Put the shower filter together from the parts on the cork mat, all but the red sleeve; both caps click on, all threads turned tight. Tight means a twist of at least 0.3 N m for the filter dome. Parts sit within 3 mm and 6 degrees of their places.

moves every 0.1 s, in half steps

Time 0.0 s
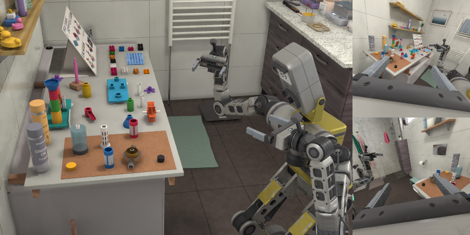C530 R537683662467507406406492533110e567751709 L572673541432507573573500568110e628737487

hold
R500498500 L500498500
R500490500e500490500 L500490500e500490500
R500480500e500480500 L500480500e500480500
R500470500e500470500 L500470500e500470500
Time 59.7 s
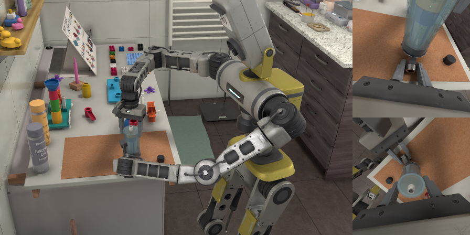C530 R461720592500600500405500531063e481667662 L462748581499558582600500501030e531706518

R500500500500514500500
hold
hold
R500500500500516500500
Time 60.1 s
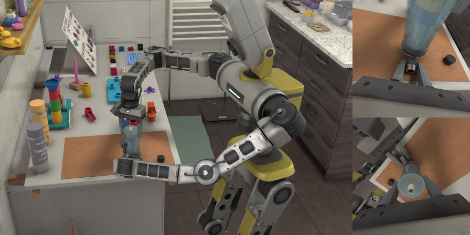C530 R461720592500600500407500537063e481667662 L462748581499558582600500501030e531706518

R500500500500532500500
R500500500500538500500
R500500500500536500500
R500500500500494500500 L500500500500500500500
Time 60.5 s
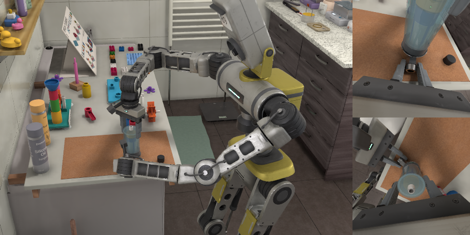C530 R461720592500600500420500560063e481667662 L462748581499558582600500501030e531706518

R500500500500478500500
hold
hold
hold
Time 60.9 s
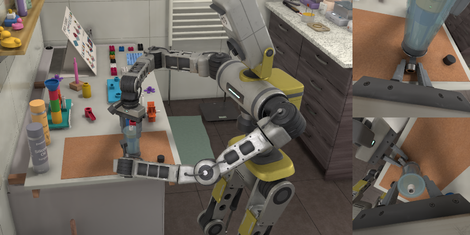C530 R461720592500600500415500552063e481667662 L462748581499558582600500502030e531706518

R500500500500506500500
R500500500500514500500
R500500500500518500500
R500500500500516500500
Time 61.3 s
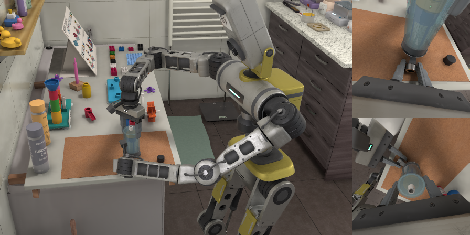C530 R461720592500600500420500560063e481668662 L462748581499558582600500502030e531706518

R500500500500516500500
R500500500500516500500
R500500500500510500500
hold
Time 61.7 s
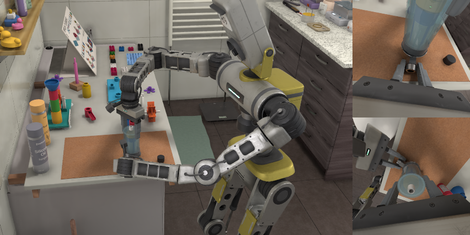C530 R461720592500600500426500567063e481668662 L462748581499558582600500501030e531706518

hold
R500500500500508500500
R500500500500516500500
R500500500500512500500
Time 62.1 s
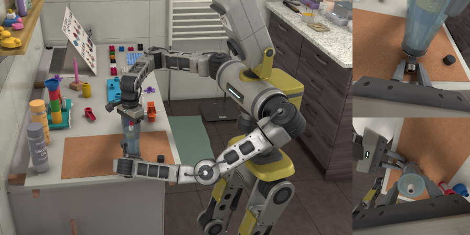C530 R461720592500600500431500572063e481668662 L462748581499558582600500501030e531706518

hold
hold
R500500500500510500500
R500500500500516500500
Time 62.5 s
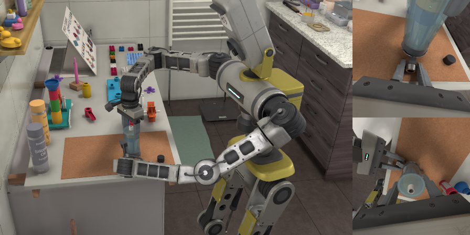C530 R461720592500600500435500576063e481668662 L462748581499558582600500501030e531706518

R500500500500512500500
hold
hold
R500500500500508500500
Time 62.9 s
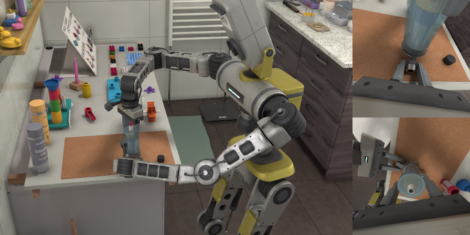C530 R461720592500600500438500579063e481668662 L462748581499558582600500501030e531706518

R500500500500516500500
R500500500500512500500
hold
hold
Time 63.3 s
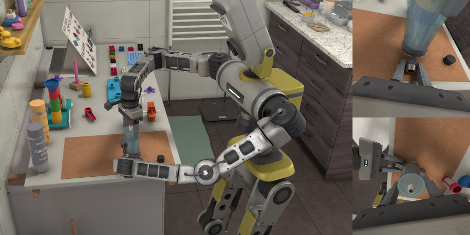C530 R461720592500600500444500583063e481668662 L462748581499558582600500501030e531706518

R500500500500510500500
R500500500500516500500
R500500500500512500500
hold
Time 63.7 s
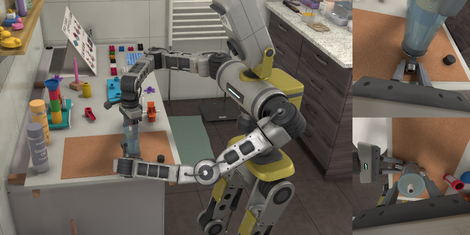C530 R461720592500600500451500587063e481668662 L462748581499558582600500501030e531706518

hold
R500500500500508500500
R500500500500516500500
R502500499500512500500
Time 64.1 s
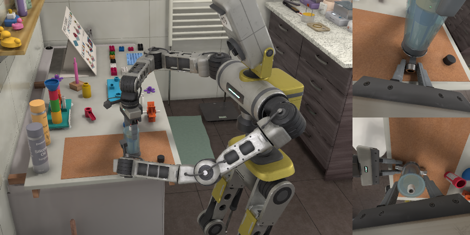C530 R461720593500600500457500590063e481668662 L462748581499558582600500501030e531706518

hold
hold
R500500500500508500500
R500500500500516500500
